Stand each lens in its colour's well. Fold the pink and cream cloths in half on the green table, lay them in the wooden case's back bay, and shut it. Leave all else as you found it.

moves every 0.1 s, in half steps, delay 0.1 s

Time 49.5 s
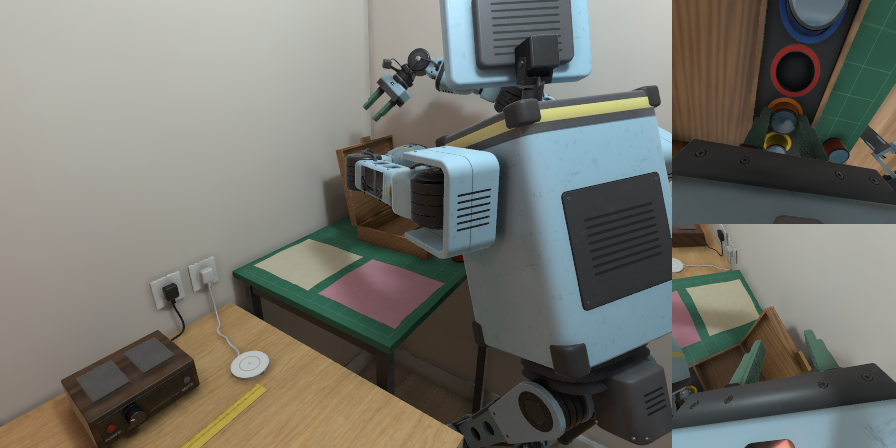C521 R525532578426567506459449575056e628523539 L574624549500600500576500435036e514561501

hold
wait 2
L500500500500500500514
hold
hold
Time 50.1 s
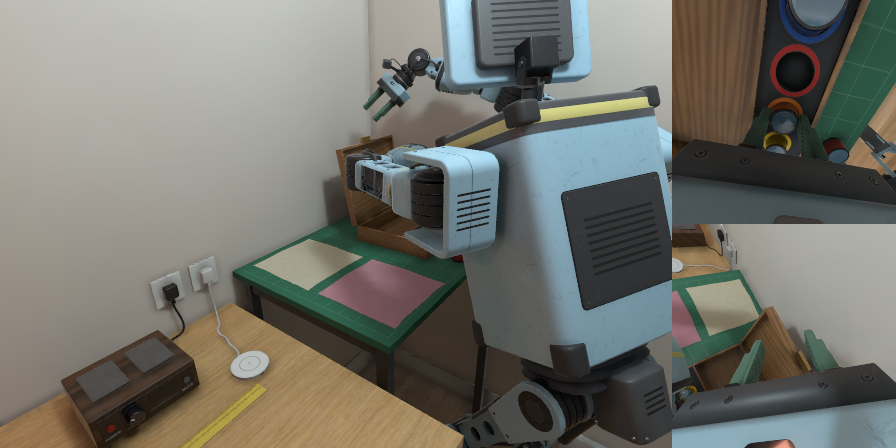C521 R525532578426567506459449575056e628523539 L574624549500600500576500435045e514561501

hold
L500496500
L500490500
L500480497
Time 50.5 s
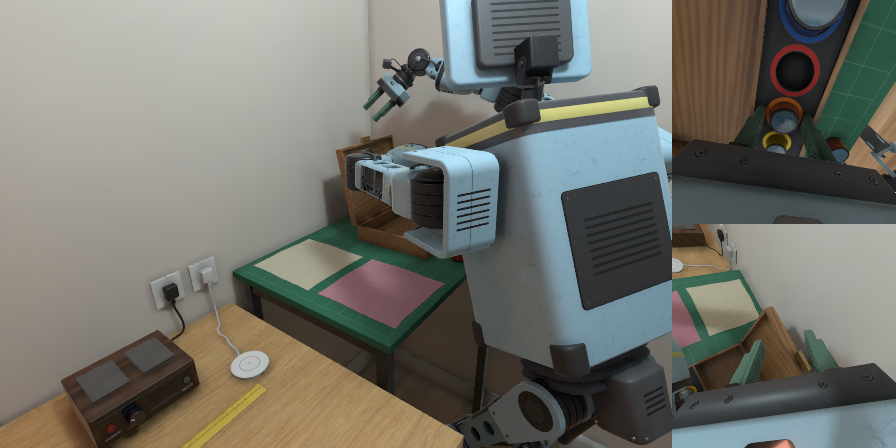C521 R525532578426567506459449575056e628523539 L574623549500600500576500435050e514561501

L503472491
L507468479500500500506
L512472462
L519484443500500500512
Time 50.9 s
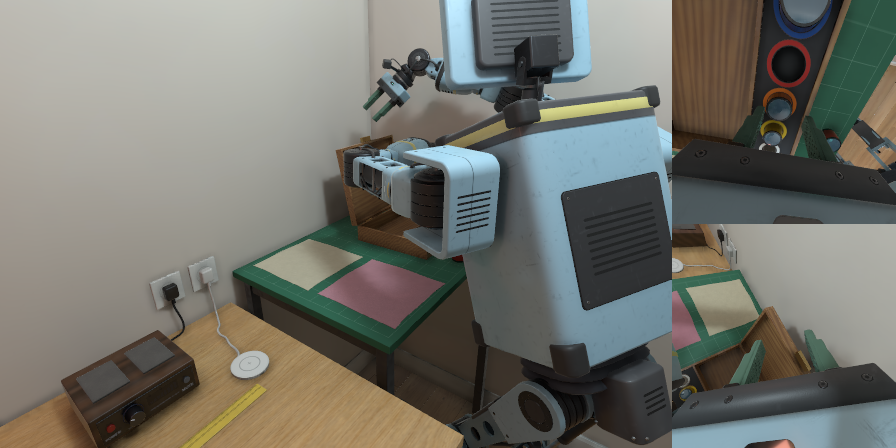C521 R525532578426567506459449575056e628523539 L575617545500600500576500435056e513558500

L526500425
L527514415500500500506
L528524410
L525528416497500500503
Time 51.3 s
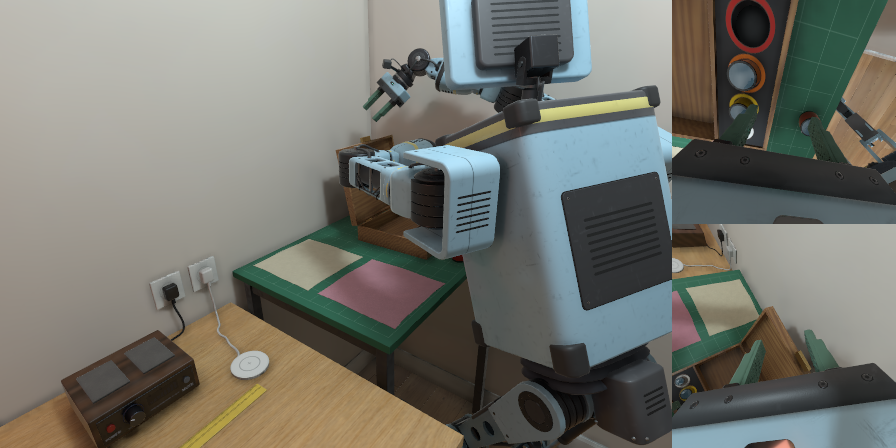C521 R525532578426567506459449575056e628523539 L580618529500600501576500435071e510558499

L521528429
L517524447500500500500
L511518466
L507512481
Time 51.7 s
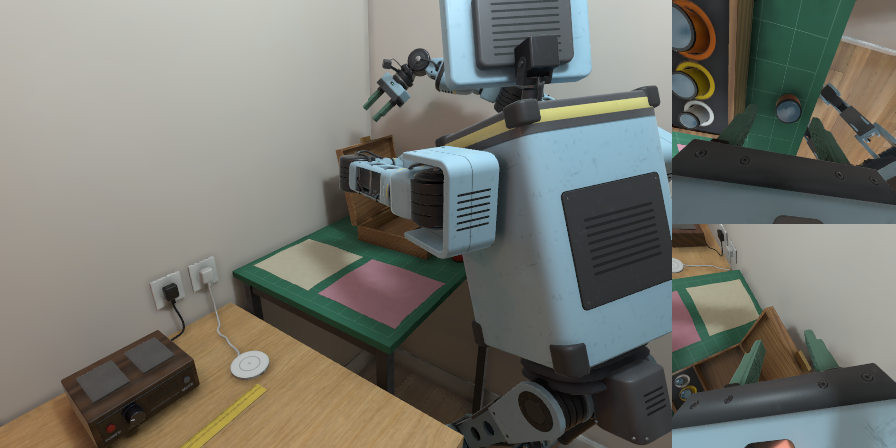C521 R525532578426567506459449575056e628523539 L585623515500600501576500435074e510562499

L503506491
hold
hold
L501506501500500500497
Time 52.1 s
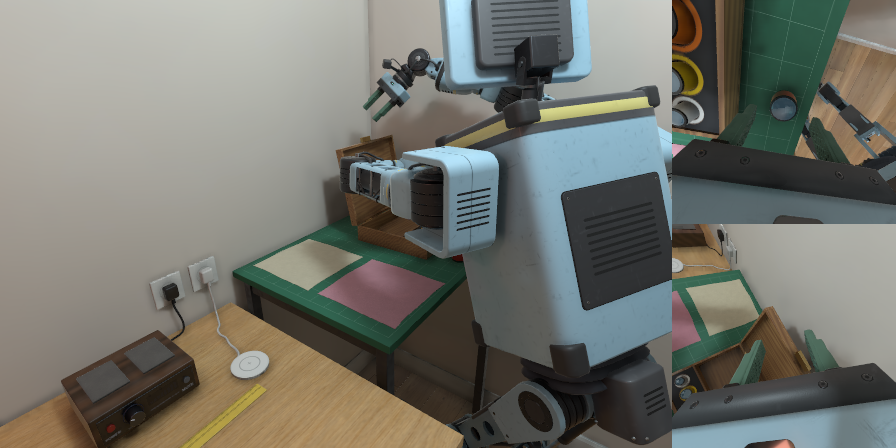C521 R525532578426567506459449575056e628523539 L586625513500600500576500435074e510563499

L500512503
L499520501500500500495
L500526500500500500489
L500528500
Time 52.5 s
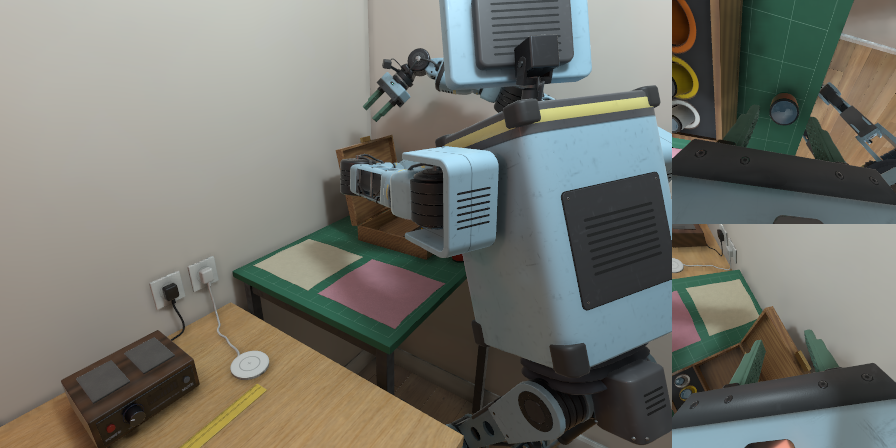C521 R525532578426567506459449575056e628523539 L586629513500600500576500435060e511565499

L500528503
L501522501
L500514500
hold
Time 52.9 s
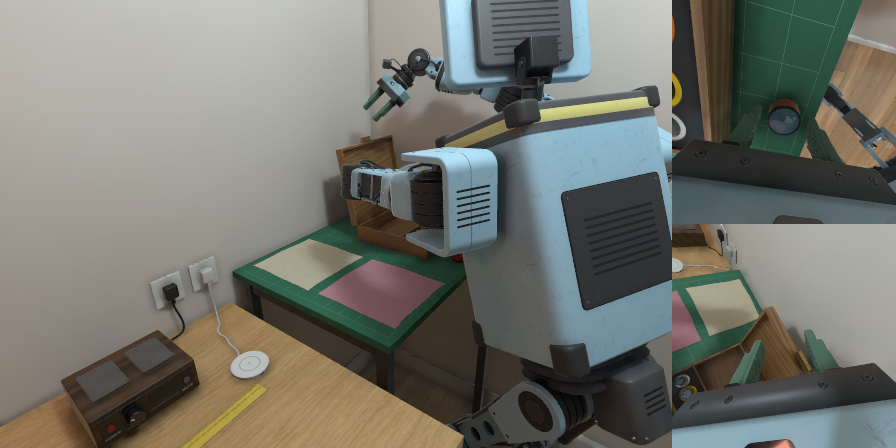C521 R525532578426567506459449575056e628523539 L586633514500600500576500435060e511567499

L500502500500500500497
L500500500500500500473
hold
hold
